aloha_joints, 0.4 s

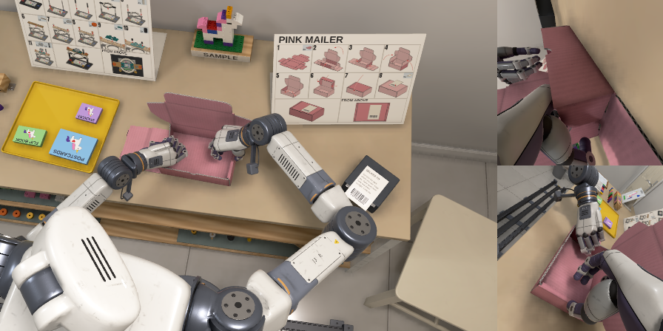R joints 58 38 -74 89 93 -60 -52, 515 -88 99, 0 0 -100, -3 100 0, 34, tips 15 22 125, 23 71 125, 6 72 125, -10 40 66, -22 39 59. L joints 2 23 -28 103 32 -30 -80, 541 102 35, 83 8 -55, -9 100 0, 29, tips 17 -16 107, 17 -74 108, 6 -44 80, -10 -40 66, -21 -40 59. Torso joints 753. Base. Camera 48 -254 1330, 34 8 -94, 23 -97 0
[0.038, 0.405, -0.495, 1.792, 0.557, -0.521, -1.395, 0.30, 0.017, -0.016, 0.107, 0.017, -0.074, 0.108, 0.006, -0.044, 0.080, -0.010, -0.040, 0.066, -0.021, -0.040, 0.059, 1.008, 0.661, -1.285, 1.556, 1.632, -1.041, -0.903, 0.36, 0.015, 0.022, 0.125, 0.023, 0.071, 0.125, 0.006, 0.072, 0.125, -0.010, 0.040, 0.066, -0.022, 0.039, 0.059, 0.753, 0.000, 0.000, 0.000]

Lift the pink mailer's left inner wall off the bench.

[0.143, 0.456, -0.466, 1.917, 0.700, -0.868, -1.247, 0.26, 0.018, -0.019, 0.106, 0.017, -0.074, 0.107, 0.006, -0.044, 0.075, -0.010, -0.040, 0.066, -0.021, -0.039, 0.060, 0.992, 0.541, -1.345, 1.503, 1.544, -0.959, -0.809, 0.36, 0.015, 0.022, 0.125, 0.024, 0.071, 0.126, 0.006, 0.071, 0.125, -0.010, 0.040, 0.066, -0.021, 0.039, 0.059, 0.753, 0.000, 0.000, 0.000]
